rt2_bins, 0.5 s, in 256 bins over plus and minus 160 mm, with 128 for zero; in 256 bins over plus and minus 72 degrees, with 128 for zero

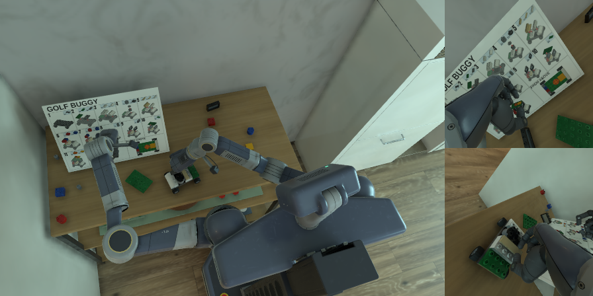R 423 274 56, 26 -1 -97, -26 96 -8, 4, tips 19 32 107, 18 58 108, 7 45 62, -11 43 56, -22 42 51. L 523 501 152, 0 0 -100, -99 12 0, 11, tips 17 -29 107, 18 -65 108, 6 -43 74, -10 -40 66, -22 -39 59. Base. Camera -117 363 1268, 43 -20 -88, -28 -96 9

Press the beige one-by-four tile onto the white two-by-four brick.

0 128 128 126 128 128 128 255 128 128 128 128 128 128 128 128 128 128 128 128 128 128 128 128 128 128 128 128 128 226 128 128 128 128 128 128 128 128 128 128 128 128 128 128 128 128 128 128
